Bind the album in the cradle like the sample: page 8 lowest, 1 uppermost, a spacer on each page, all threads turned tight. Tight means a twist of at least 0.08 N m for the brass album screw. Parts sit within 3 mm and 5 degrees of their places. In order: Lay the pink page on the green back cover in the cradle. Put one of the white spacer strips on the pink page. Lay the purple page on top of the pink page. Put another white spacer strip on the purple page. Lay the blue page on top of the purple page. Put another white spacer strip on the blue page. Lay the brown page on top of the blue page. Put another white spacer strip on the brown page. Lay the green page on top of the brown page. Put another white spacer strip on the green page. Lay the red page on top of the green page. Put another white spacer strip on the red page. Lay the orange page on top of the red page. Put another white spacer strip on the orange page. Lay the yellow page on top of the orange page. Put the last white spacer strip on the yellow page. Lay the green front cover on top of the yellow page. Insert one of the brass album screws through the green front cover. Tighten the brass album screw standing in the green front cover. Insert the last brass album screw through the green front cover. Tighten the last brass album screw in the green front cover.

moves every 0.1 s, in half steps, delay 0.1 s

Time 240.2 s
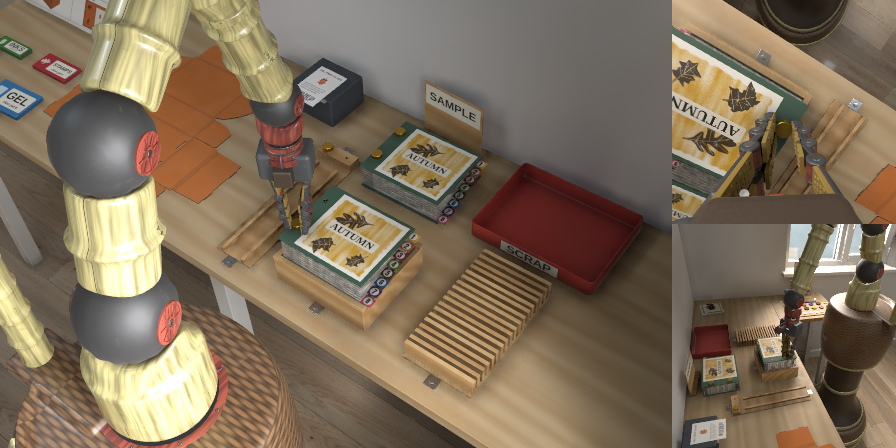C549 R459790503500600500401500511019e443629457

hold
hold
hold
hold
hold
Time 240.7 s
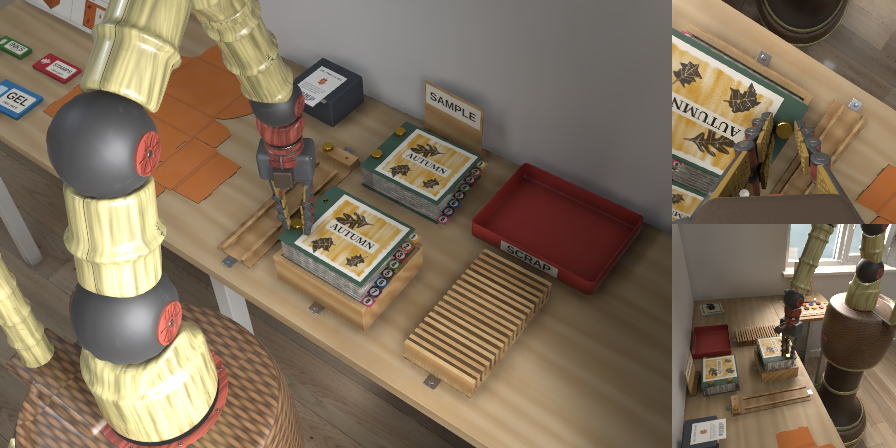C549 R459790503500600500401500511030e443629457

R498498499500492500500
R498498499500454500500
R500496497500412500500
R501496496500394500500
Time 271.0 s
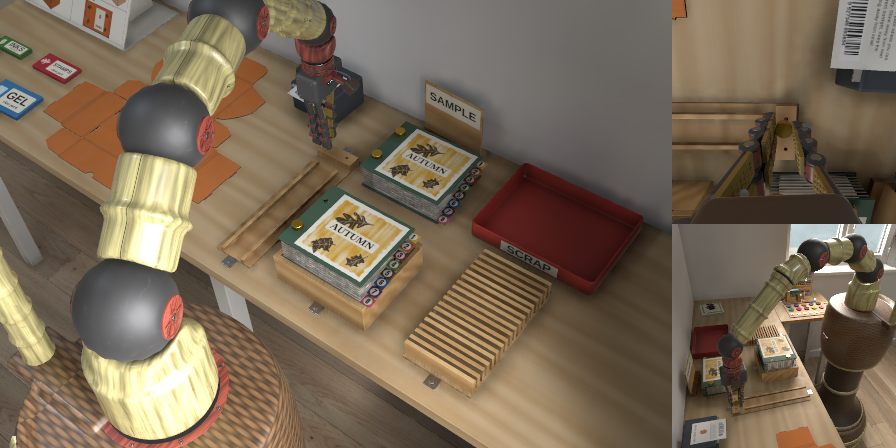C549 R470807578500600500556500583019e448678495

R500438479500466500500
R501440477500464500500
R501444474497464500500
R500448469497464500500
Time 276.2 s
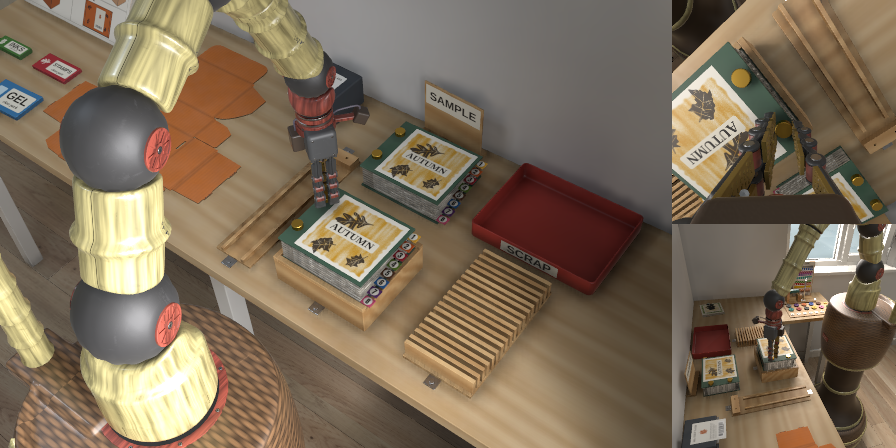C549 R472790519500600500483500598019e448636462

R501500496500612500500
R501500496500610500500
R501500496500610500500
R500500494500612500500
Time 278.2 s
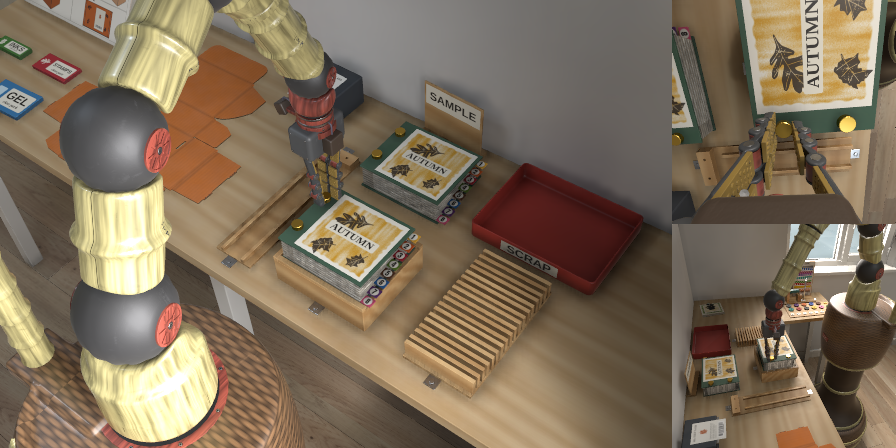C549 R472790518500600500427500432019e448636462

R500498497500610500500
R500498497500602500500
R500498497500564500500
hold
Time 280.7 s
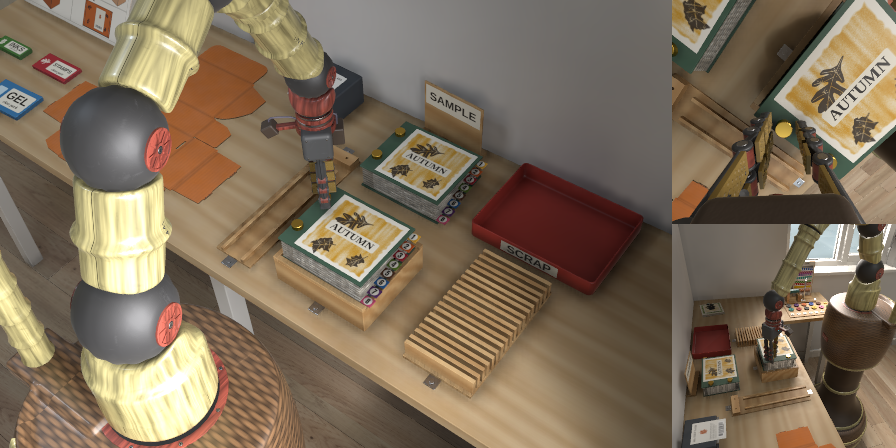C549 R472790518500600499516499401029e448636462

R500496497500390500500
R501496498500390500500
R501496498500390500500
R500498497500390500500
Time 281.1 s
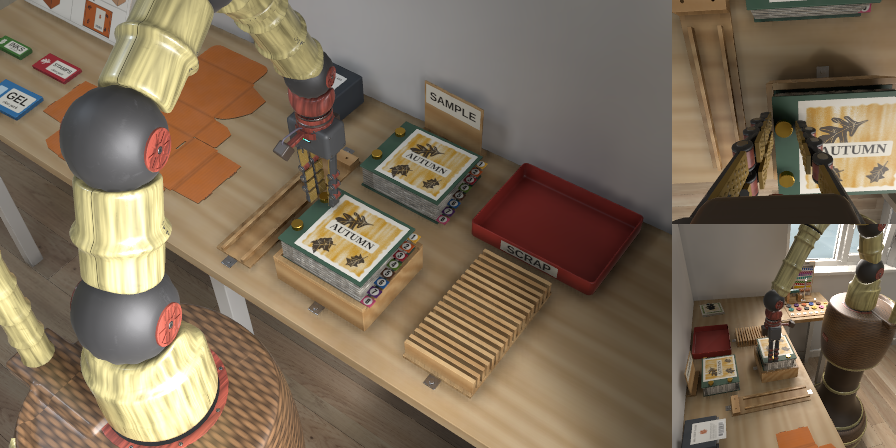C549 R472790518500600499584500445029e448636462

R500496497500390500500
R500496497500390500500
R500496497500390500500
R500498497500390500500
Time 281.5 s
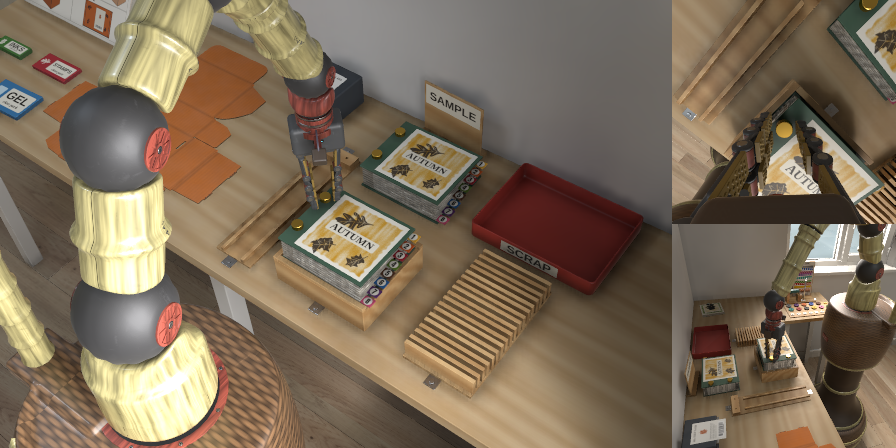C549 R472790519500600499597500525029e448636462

R500496497500390500500
R501496498500390500500
R501496498500390500500
R501498496500390500500
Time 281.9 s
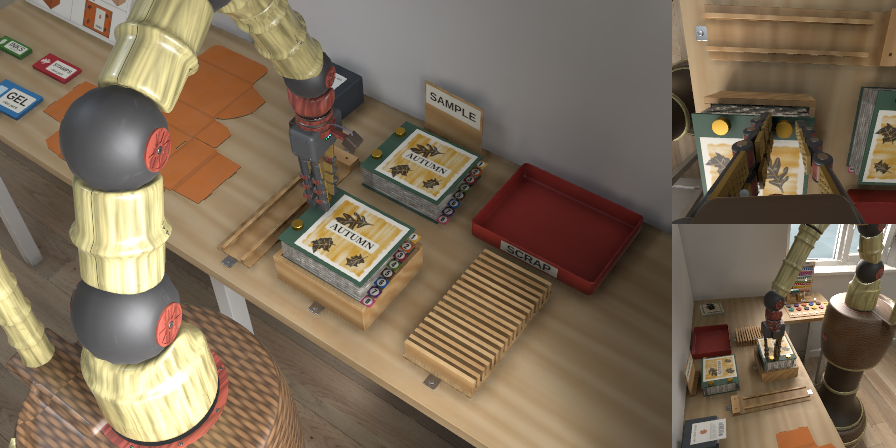C549 R472790519500600500547500588029e448636462

R501496496500390500500
R500496497500390500500
R500496497502390501500
R500498497502390501500
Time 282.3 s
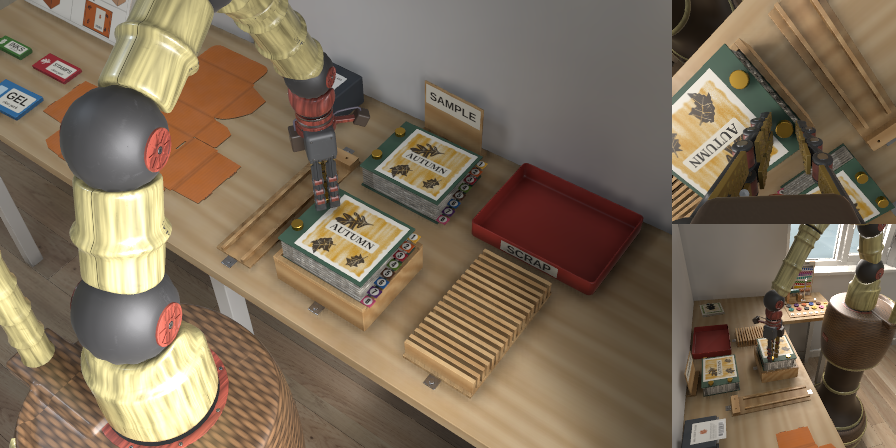C549 R472790519500600500467500594029e448636462

R500498497500398500500
R500498497500436500500
R501498498500476500500
Re505498512
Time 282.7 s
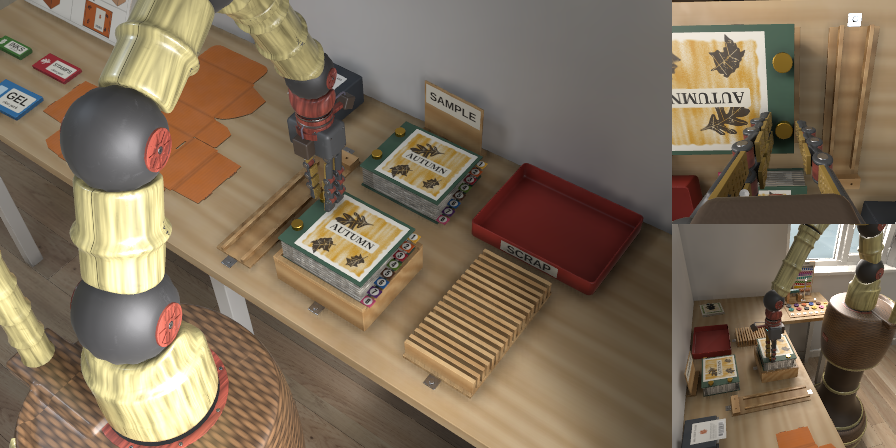C549 R472791519499600500420500559029e448636462

hold
hold
R500496497500502500482
hold
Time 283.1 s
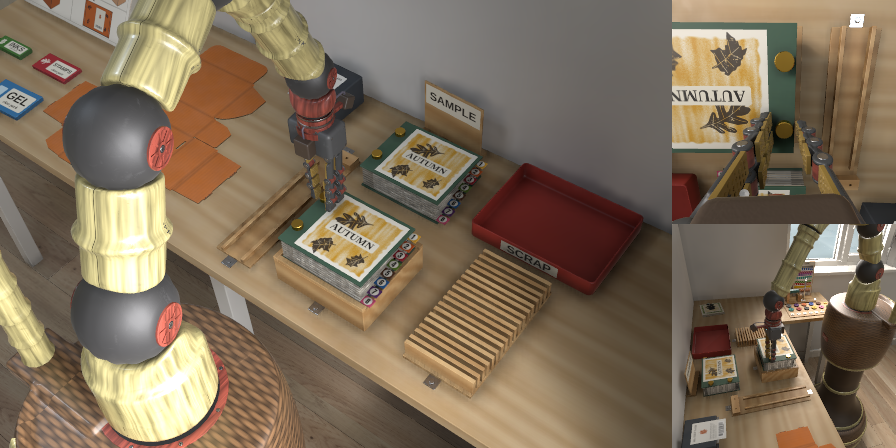C549 R472791519499600500419500559029e449636463

hold
hold
hold
hold
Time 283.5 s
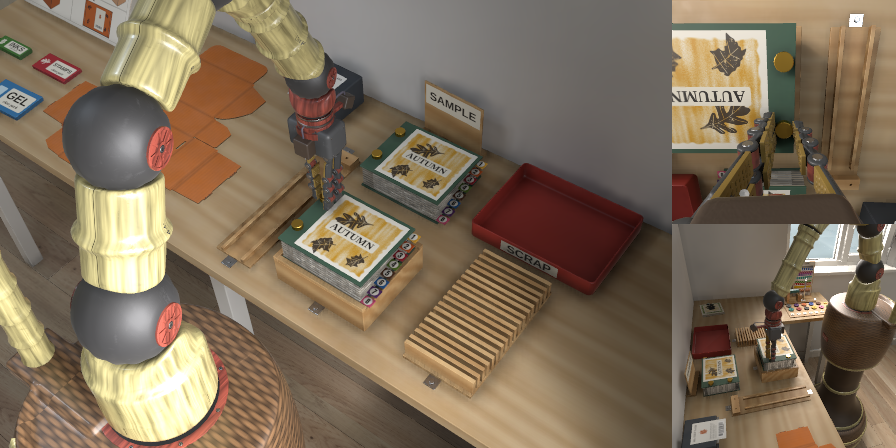C549 R472791519499600500420500559020e449636463

hold
hold
R501496496501506498500
R501496496501546498500
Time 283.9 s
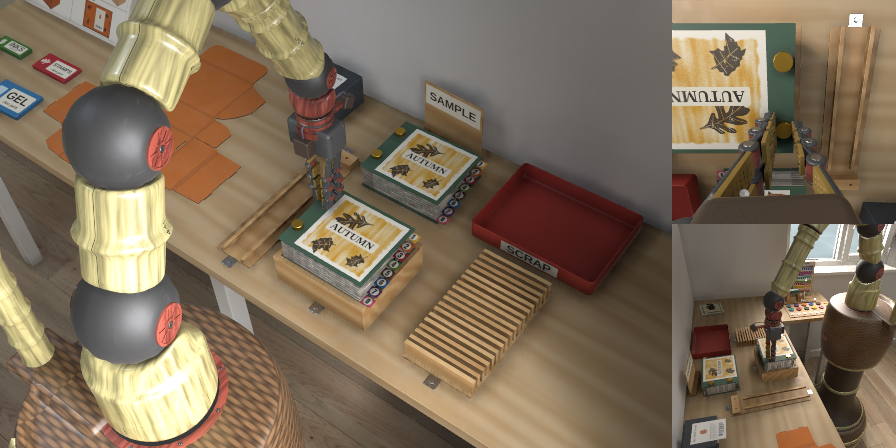C549 R472791519500600500420500560020e449636463

R501496496502588501500
R501496496502606501500
R501496496500608500500
R501496496500610500500
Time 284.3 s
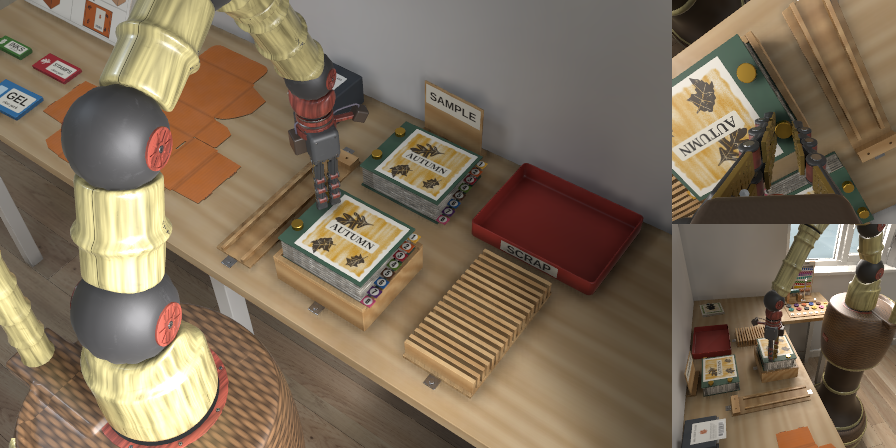C549 R472791519500600501471499596020e449636462

R501496496500610500500
R501496496500610500500
R501496496500610500500
R501496496500610500500
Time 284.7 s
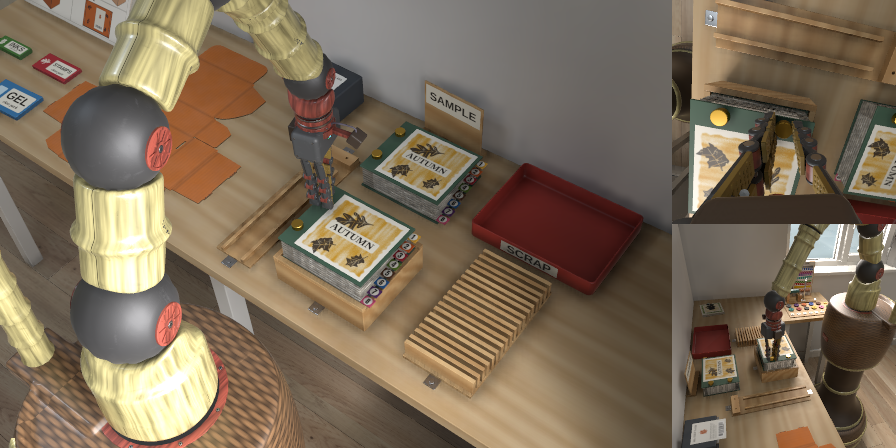C549 R472791519500600500551500586020e448636462

R501496496500610500500
R500496497500610500500
R500496497502610501500
R500496497502610501500
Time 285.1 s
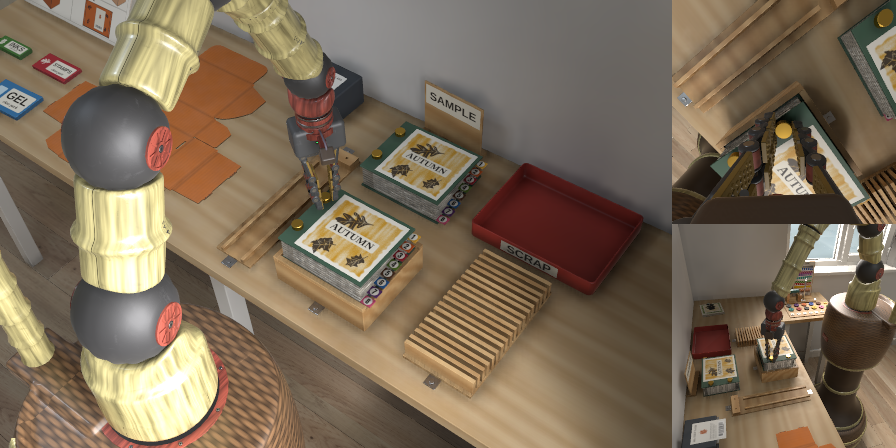C549 R472791519500600499598500520020e448636463

R500496497500610500500
R500496497500610500500
R500496497500610500500
R500496497500610500500
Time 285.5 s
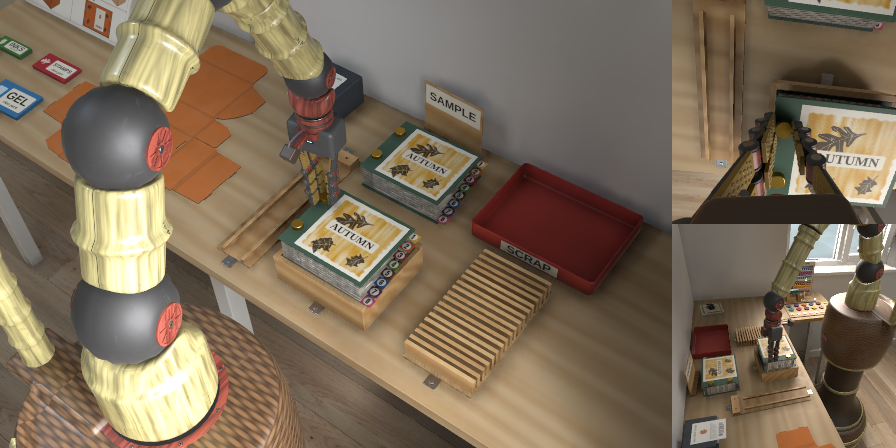C549 R472791519500600499581500442020e448636463

R500496497502610501500
R500496497502610501500
R500496497500610500500
R500496497500610500500
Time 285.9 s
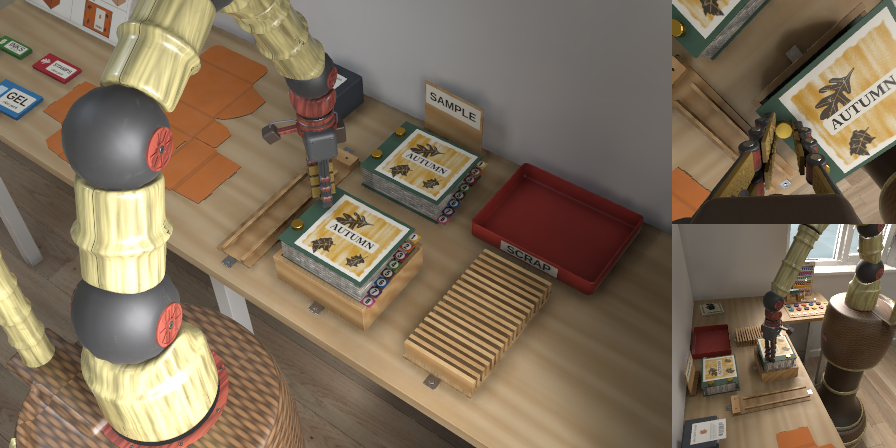C549 R472791519499600499512499401020e449636463

R500496497501610498500
R500496497500610500500
R500496497500610500500
R500496497500610500500
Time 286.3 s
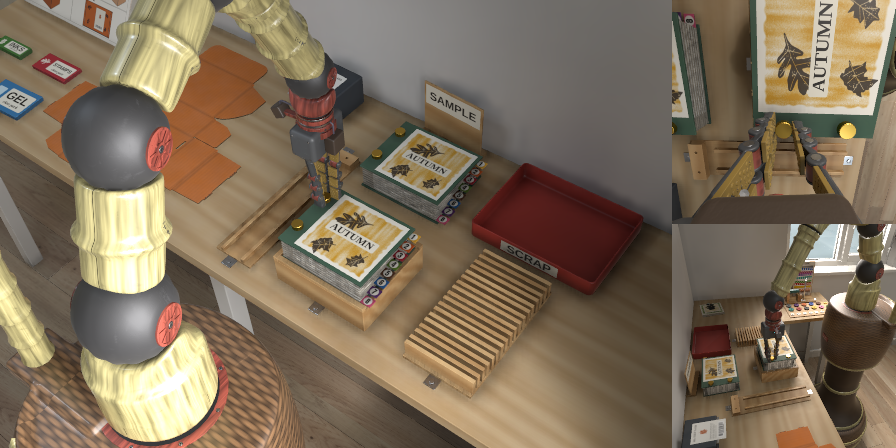C549 R472791519499600499435499424020e449636463

R500496497500610500500
R501496496501610498500
R501496496501602498500
R501496496500564500500
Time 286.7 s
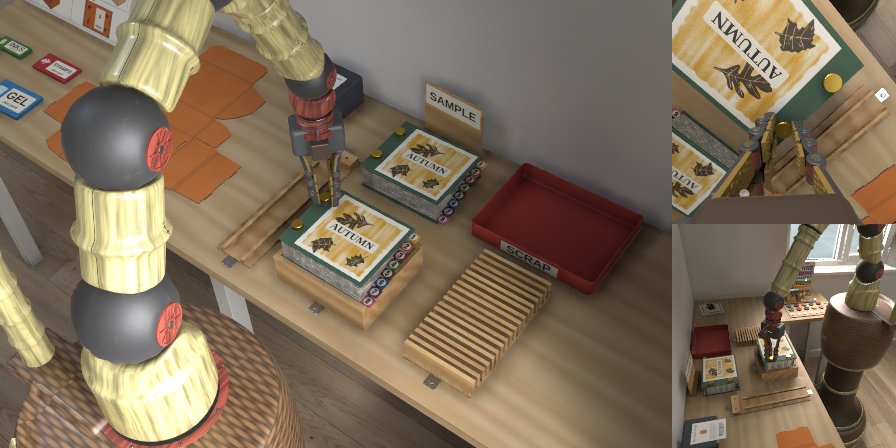C549 R472791519500600500400500496020e448636462

R501496496500524500500
hold
hold
R501496496500498500510
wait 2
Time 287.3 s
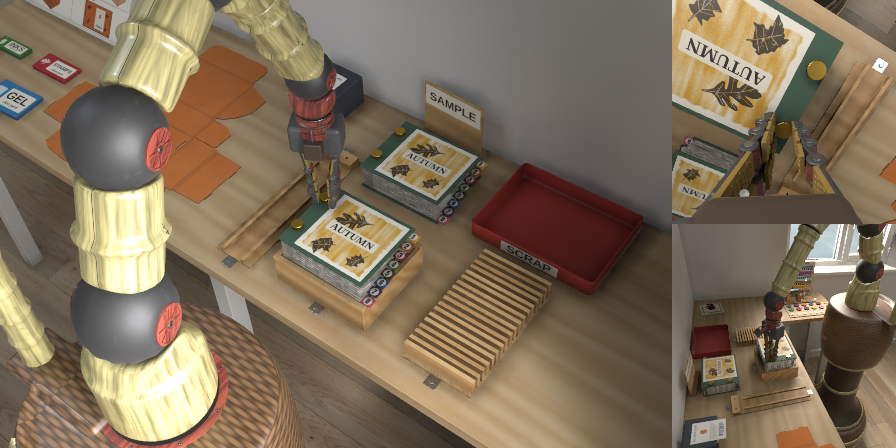C549 R472791519500600500401500515020e449636462

hold
hold
hold
R500496500500492500500
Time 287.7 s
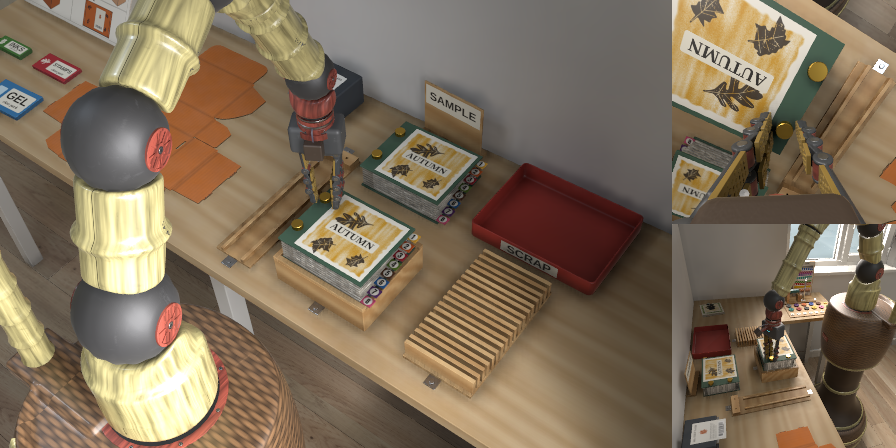C549 R472791518500600500401500515030e449636462

R500496500500454500500
R500496497500414500500
R500496497500394500500
R500496497500390500500
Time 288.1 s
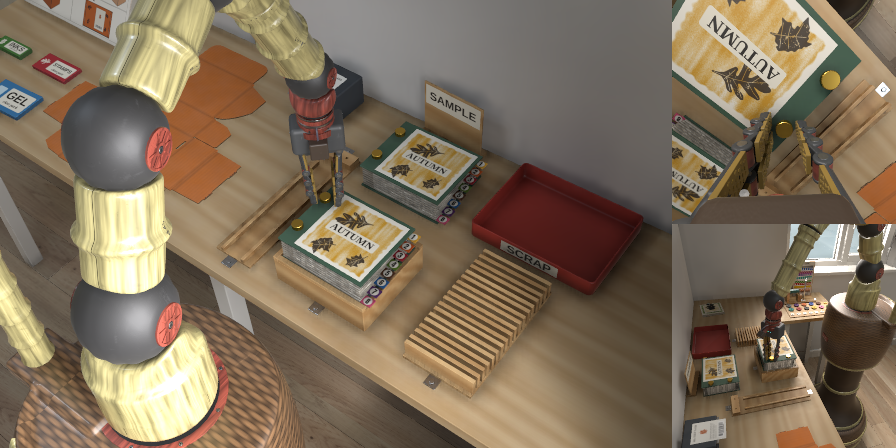C549 R472791519500600500402500482030e449636462

R500498497500390500500
R501498496500390500500
R501496496500390500500
R500496497500390500500
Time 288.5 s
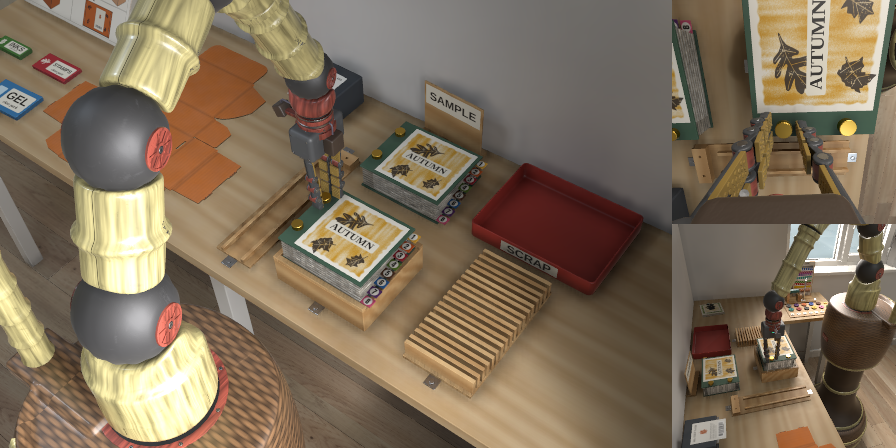C549 R472791518500600500447499415030e448636462

R500496497500390500500
R501496498500390500500
R501496498500390500500
R500498497500390500500
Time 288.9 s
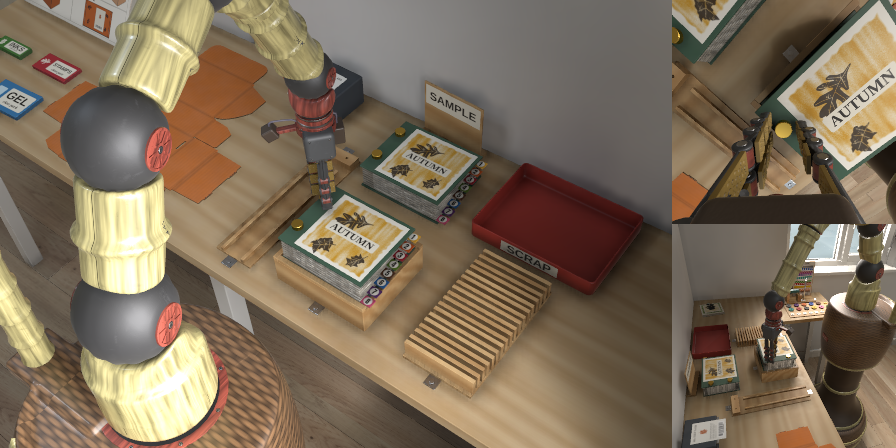C549 R472790519500600500527500404030e448636462

R500498497500390500500
R500496497500390500500
R500496497500390500500
R500496497500390500500
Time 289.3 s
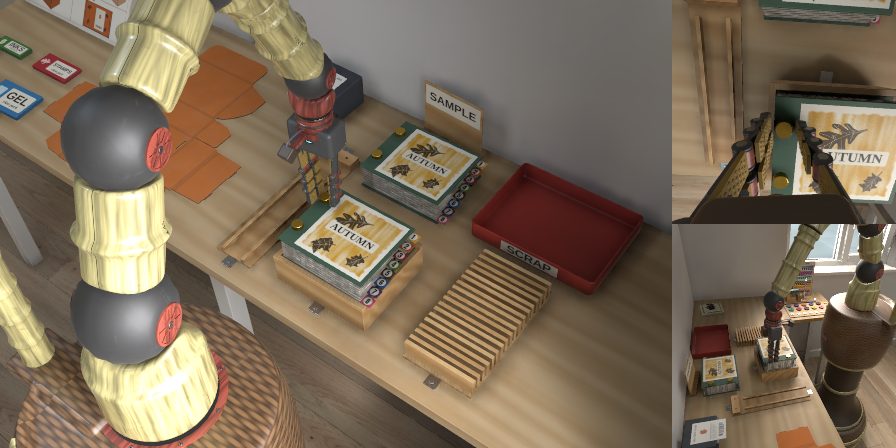C549 R472791519500600500589500455030e448636462

R501496496500392500500
R503496497500392500500
R501496498500390500500
R500498497500390500500
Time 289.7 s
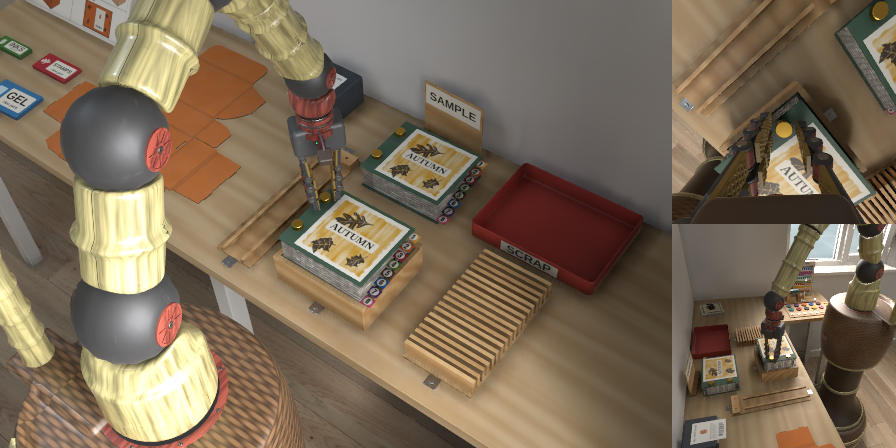C549 R472790518500600500594500534030e448636462

R500498497500390500500
R500496497502390501500
R500496497503390500500
R500496497501390498500
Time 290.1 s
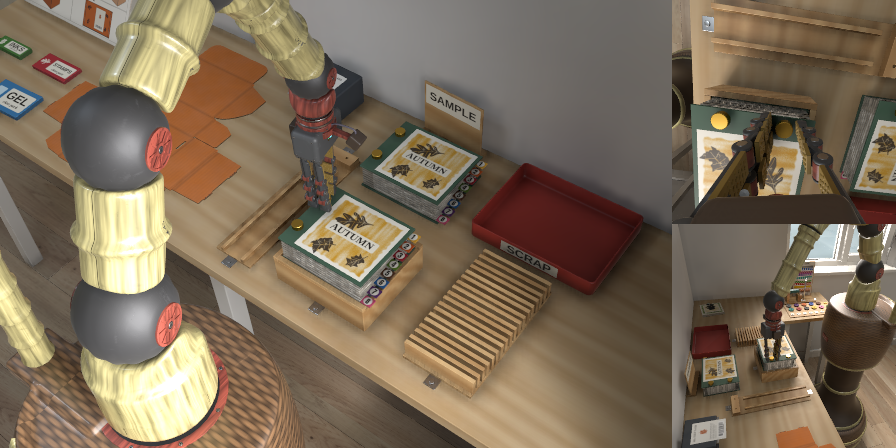C549 R472791519499600500538500593030e449636462

R500496497500390500500
R500496497500390500500
R500498497500390500500
R500496497501398498500
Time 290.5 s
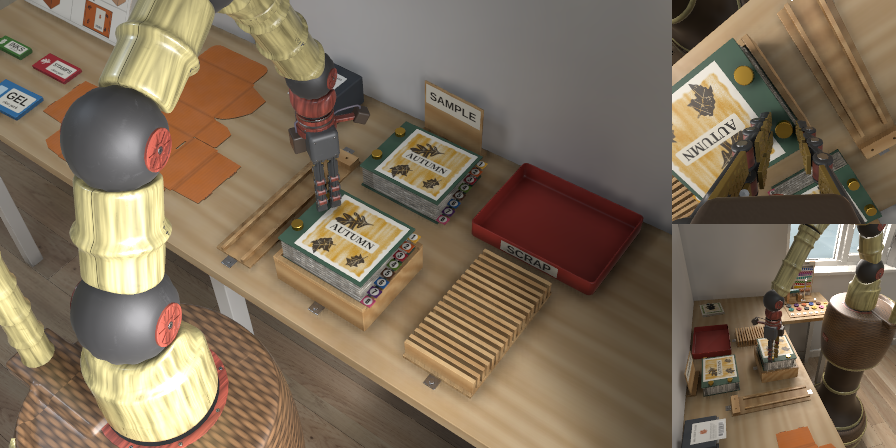C549 R472791519499600500457500590030e449636462

R501496498501436498500
R501496496500478500500
hold
R500498497500500500482
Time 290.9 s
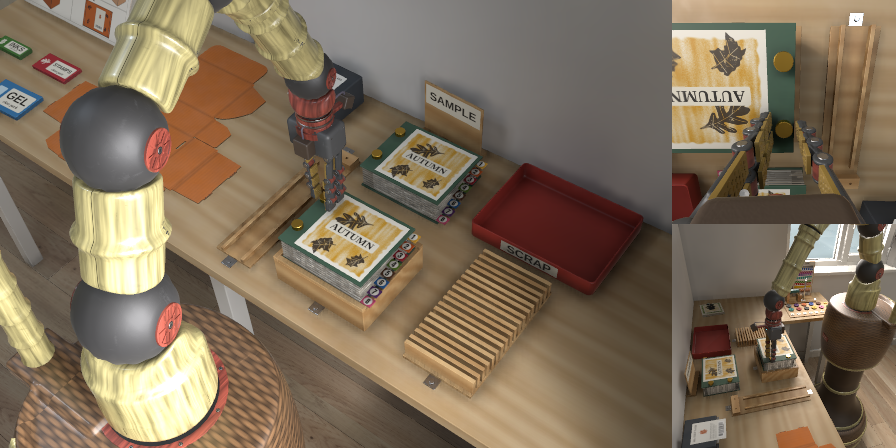C549 R472790518500600500420500559030e448636462

hold
hold
hold
hold
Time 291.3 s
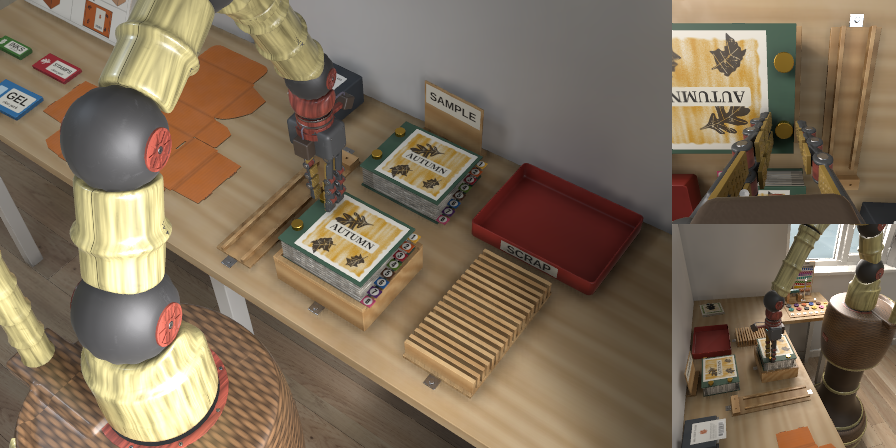C549 R472791519500600500419500559029e448636462

hold
hold
hold
R503496497500508500500
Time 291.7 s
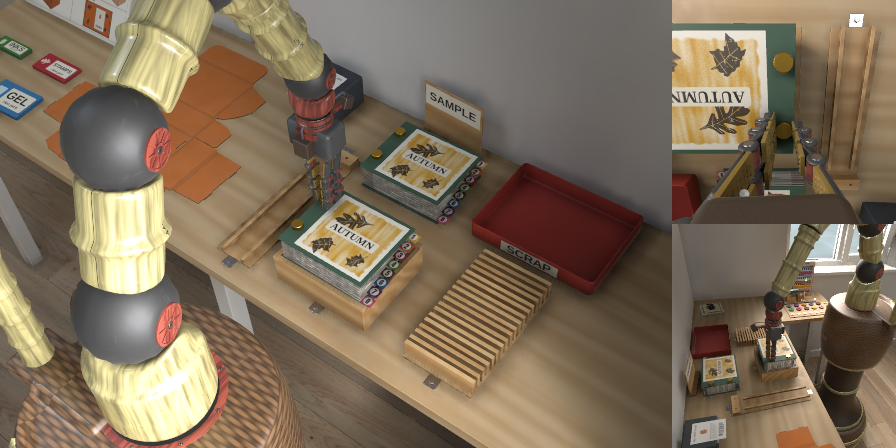C549 R472791519500600500420500559020e448636462

R503496497500546500500
R503496497500588500500
R503496497502606501500
R503496497502610501500
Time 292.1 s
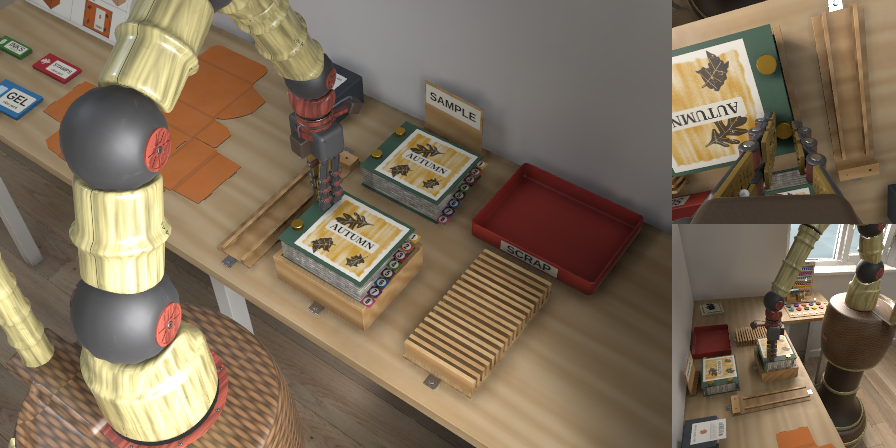C549 R472791519500600500444500583020e448637462

R501496496500612500500
R501496496500612500500
R501496496500610500500
R501496496500610500500
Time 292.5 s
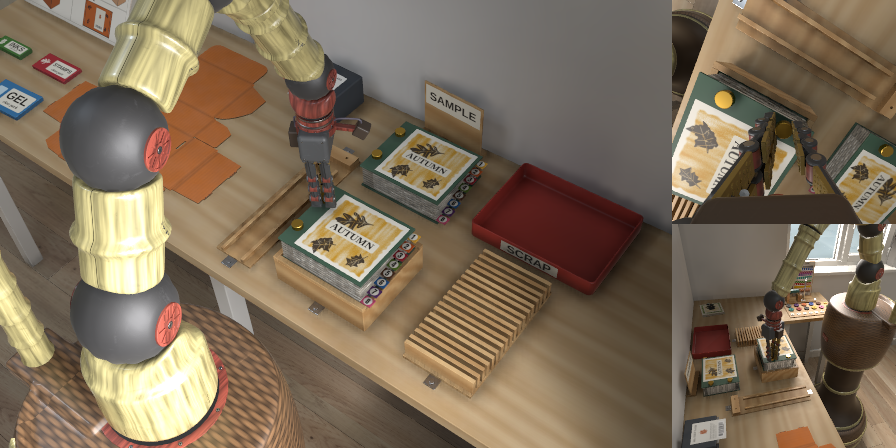C549 R472791519499600501523499597020e449636462

R501496496499610502500
R501496496499612502500
R501496496500612500500
R501496496500610500500
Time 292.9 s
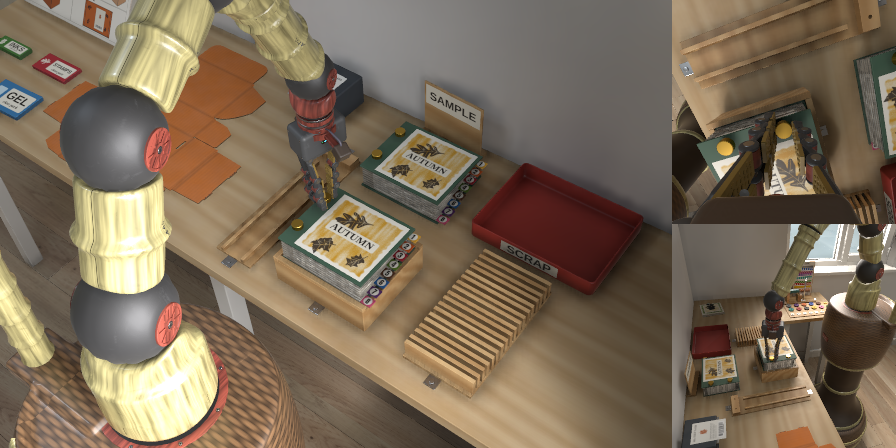C549 R472791519499600500587500549020e449636462

R501496496500610500500
R501496496500610500500
R500496497500610500500
R500496497502610501500
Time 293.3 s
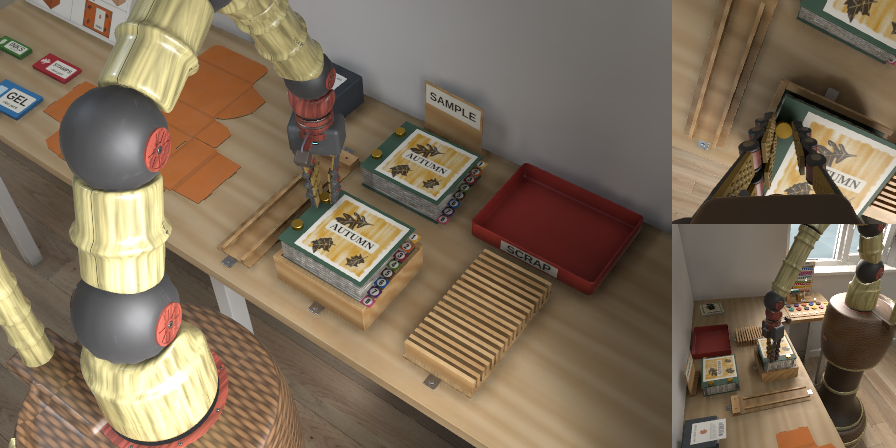C549 R472791519500600500595500469020e448636462

R500496497502610501500
R500496497500610500500
R500496497500610500500
R500494497502610501500
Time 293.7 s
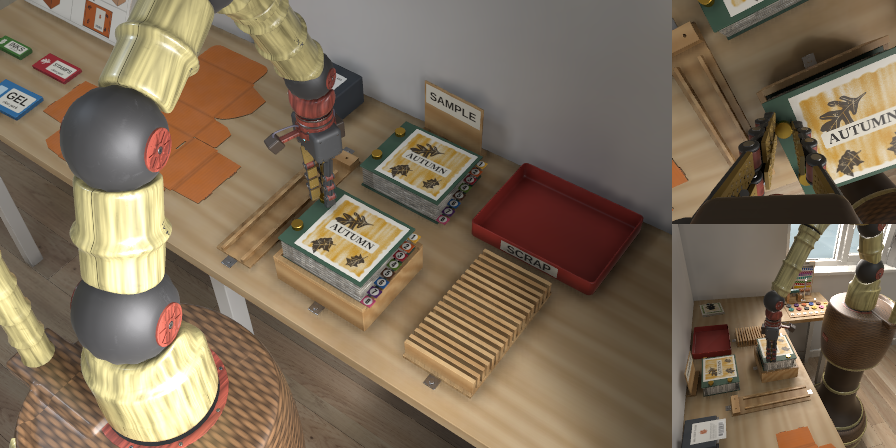C549 R472791519500600500541500409020e448637462

R500494497502610501500
R500494497502610501500
R500494497500610500500
R500494497500610500500
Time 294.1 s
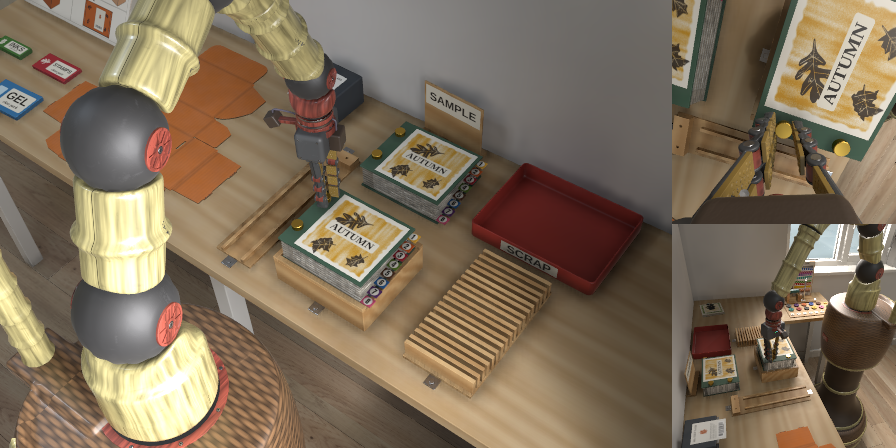C549 R472791518500600500461500408020e448637462

R500494497502610501500
R500494497502610501500
R501494498500610500500
R501494498500602500500
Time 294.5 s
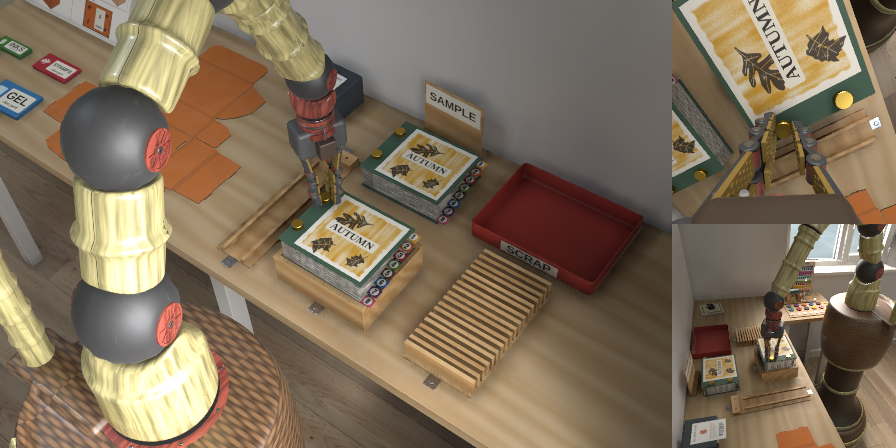C549 R472791518499600500406499467020e448636462

R500494497500564500500
R500494497500524500500
hold
hold
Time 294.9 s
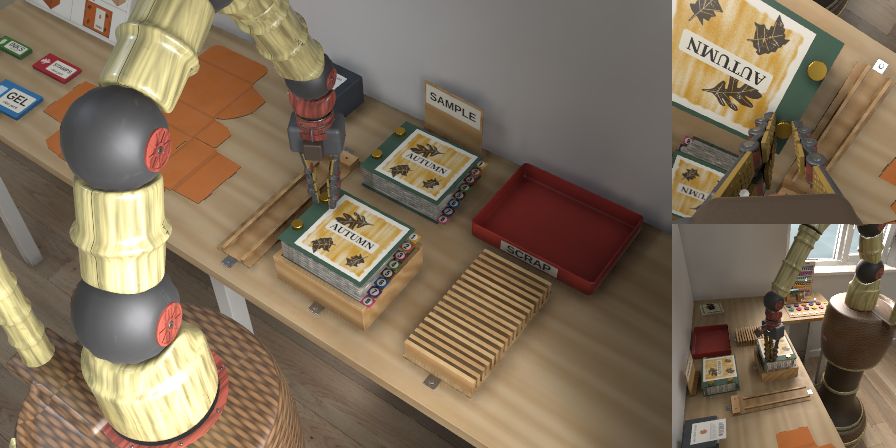C549 R472791519499600500401500515020e448637462

hold
hold
hold
R501492496
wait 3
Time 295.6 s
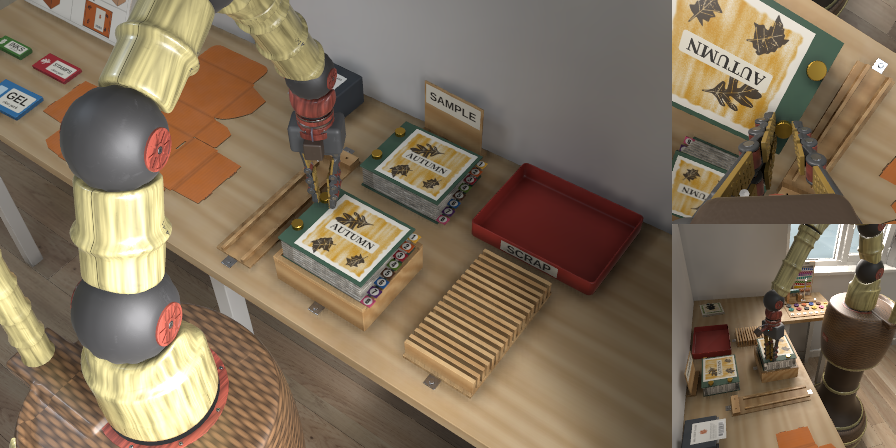C549 R472791518499600500401499515020e448636462

R500494497500500500510
hold
hold
hold
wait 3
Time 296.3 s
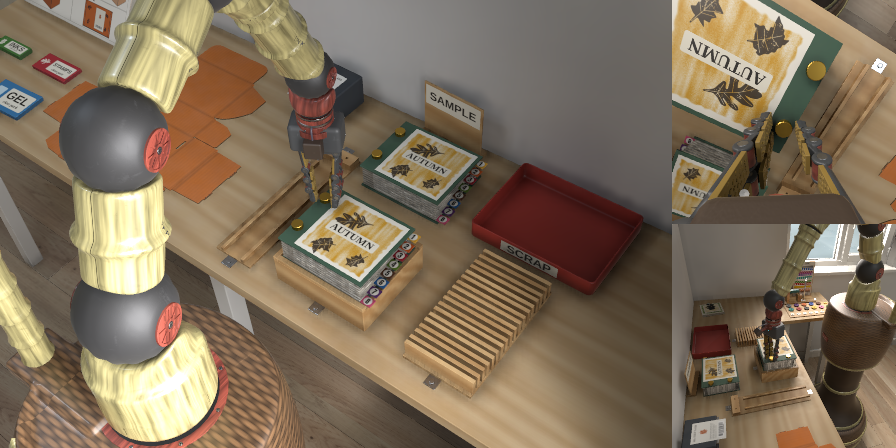C549 R472790518499600500401499515030e448636462

hold
R500498497500476500500
R500496497500432500500
R500496497501400498500
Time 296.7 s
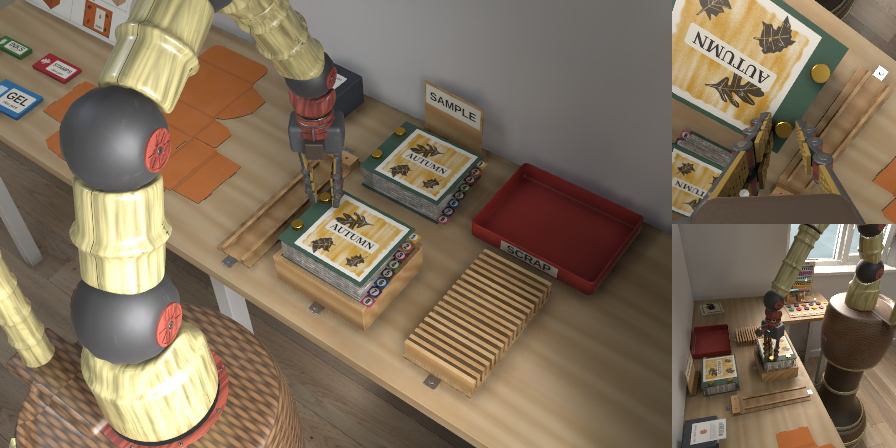C549 R472790518499600500400499501030e448636462

R500496497501390498500
R501496496500390500500
R501496496500392500500
R500498497502392501500
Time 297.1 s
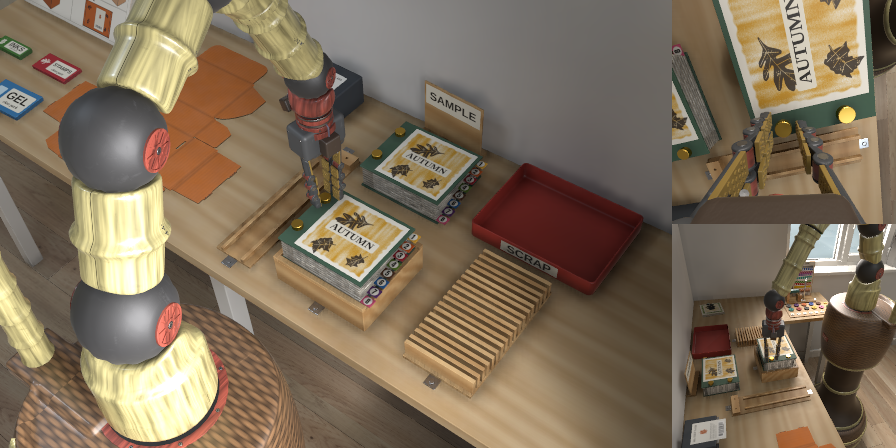C549 R472790518500600500430500428030e448636462

R500498497500390500500
R500496497500390500500
R500496497500390500500
R501496498500390500500
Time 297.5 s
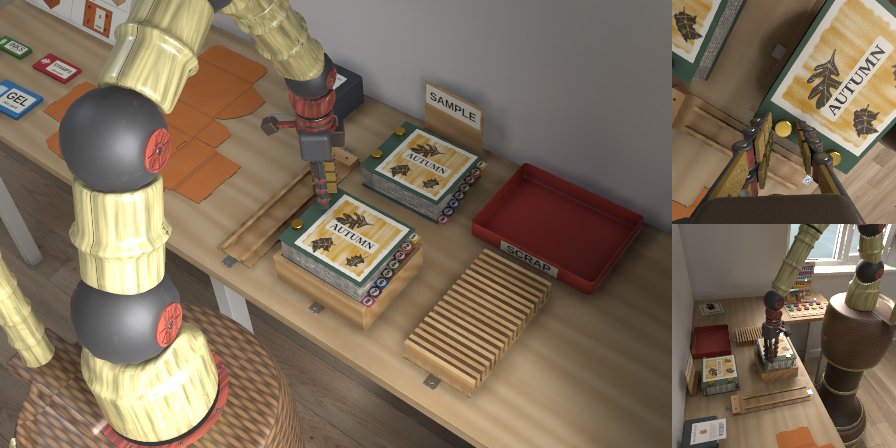C549 R471790518499600500505500400030e448636462

R503496497500390500500
R501496496502390501500
R500498497503390500500
R500498497501390498500
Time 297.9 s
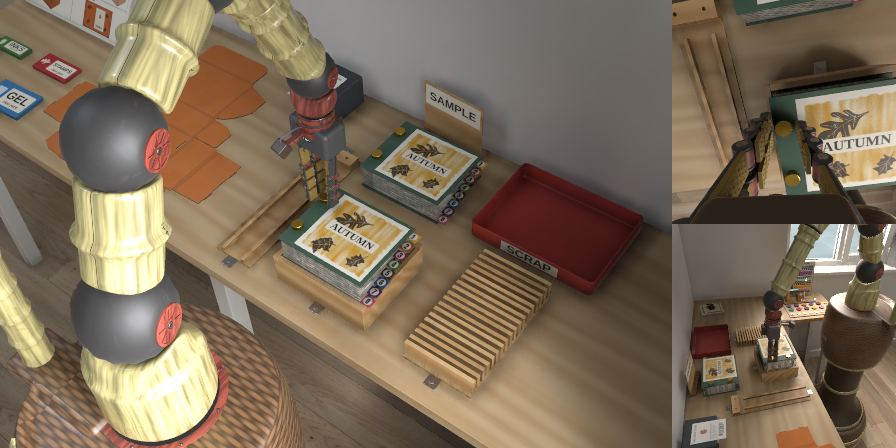C549 R472790518499600500577501437030e449636462

R500496497500390500500
R500496497500390500500
R501496498501390498500
R500496497501390498500
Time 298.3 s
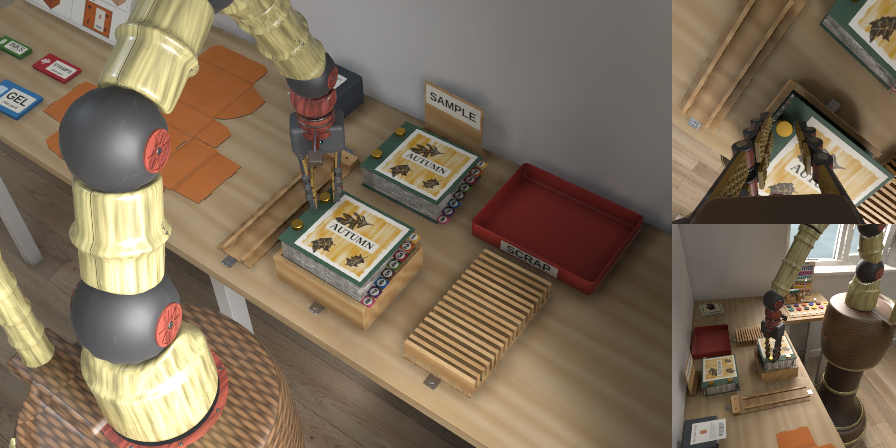C549 R472790518499600500599501514030e449636462

R500496497500390500500
R500498497500390500500
R501496498500392500500
R500496497501392498500
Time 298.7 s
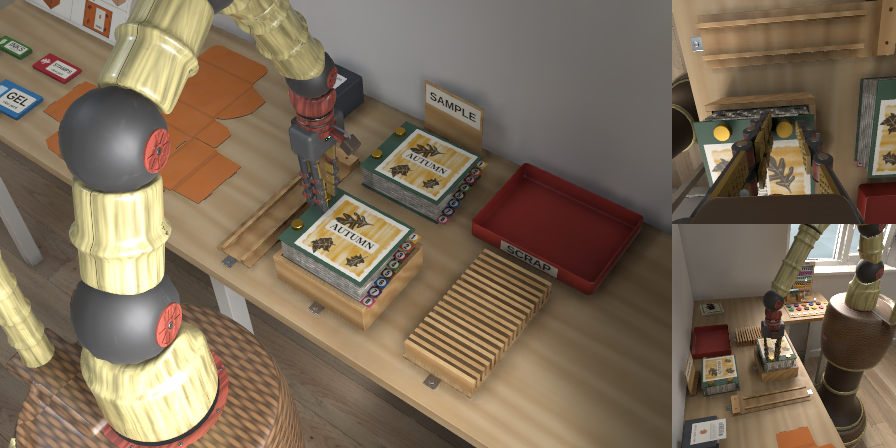C549 R472790518499600499557501582030e448637462

R500496497503390500500
R500498494500390500500
R503496497500390500500
R501496498500390500500
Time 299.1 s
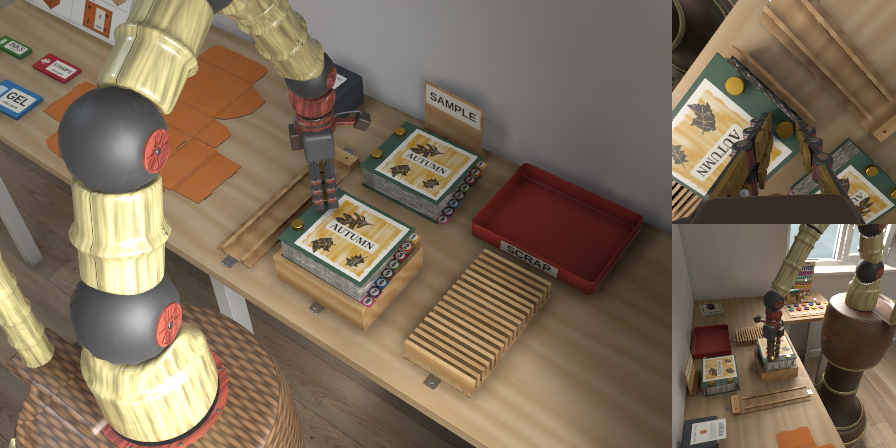C549 R472790518499600499478500597030e448636462

R500496497500390500500
R498496496500416500500
R500496497502460501500
hold
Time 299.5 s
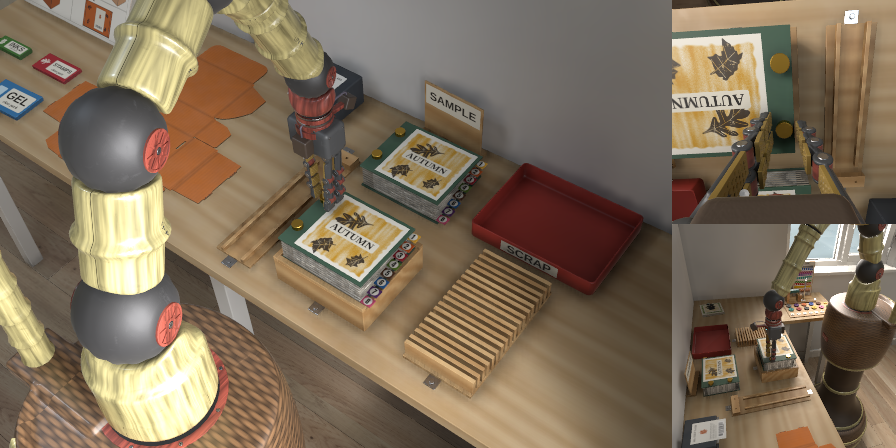C549 R472790518499600499421500561030e448636462

hold
R500498497501500498482
hold
R500496497500500500500
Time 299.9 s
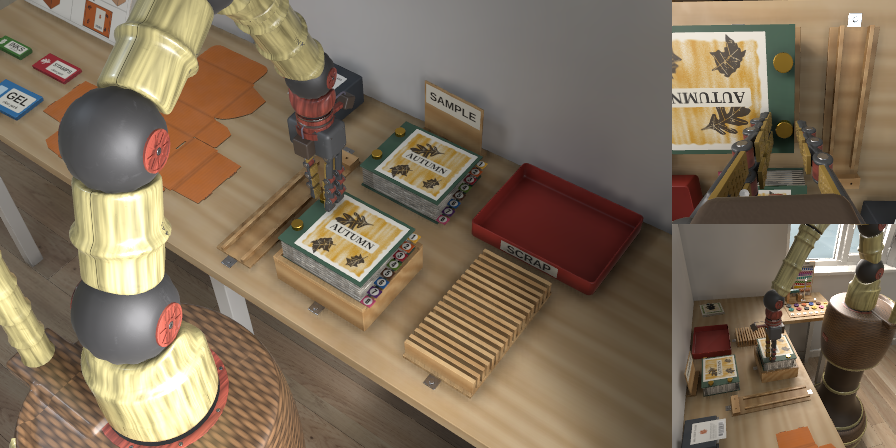C549 R472790518500600500420500560030e448636462

hold
hold
hold
hold
